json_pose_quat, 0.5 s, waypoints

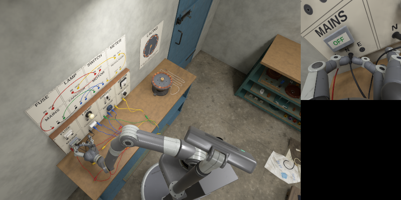R 487 648 942, 81 58 -13, 43 -73 -53, 5, tips 0 -15 159, 30 105 171, 0 13 161, -30 105 171. Base. Camera -120 443 2381, 47 -26 -85, -38 -92 7
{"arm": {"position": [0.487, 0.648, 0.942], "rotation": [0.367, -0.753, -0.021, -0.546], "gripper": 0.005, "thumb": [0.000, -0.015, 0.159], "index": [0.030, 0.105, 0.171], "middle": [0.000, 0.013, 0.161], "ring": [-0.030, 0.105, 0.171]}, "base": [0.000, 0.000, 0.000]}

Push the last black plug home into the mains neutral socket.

{"arm": {"position": [0.477, 0.641, 0.939], "rotation": [0.367, -0.755, -0.025, -0.543], "gripper": 0.014, "thumb": [0.000, -0.020, 0.158], "index": [0.030, 0.124, 0.157], "middle": [0.000, 0.018, 0.160], "ring": [-0.030, 0.125, 0.157]}, "base": [0.000, 0.000, 0.001]}
